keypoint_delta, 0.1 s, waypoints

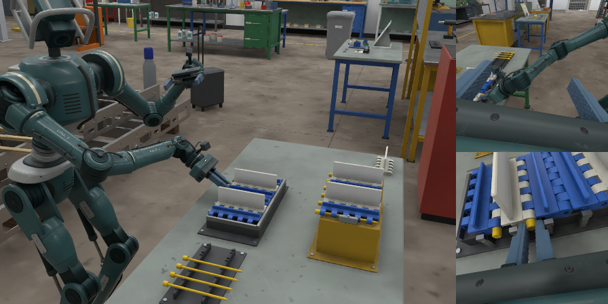R 6 666 1349, 79 54 -30, -36 1 -93, 11. L -164 390 1620, -16 11 -98, -96 22 19, 110. Base. Camera 709, 1 37 93, 100 -2 0

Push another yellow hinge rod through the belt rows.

R502500498496500490504500510 L500500500 B500500500
